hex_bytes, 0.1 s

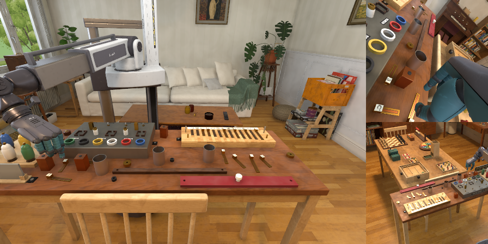R -396 341 459, 4 100 -2, 98 -4 -22, 11, tips 15 26 122, 15 69 123, 7 36 87, -8 31 78, -18 32 70. Base. Camera 426, 1 44 90, 100 -2 0

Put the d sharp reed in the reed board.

7D37B78888107EE7C2E10800800800800800800800800800800800800800800800800800800
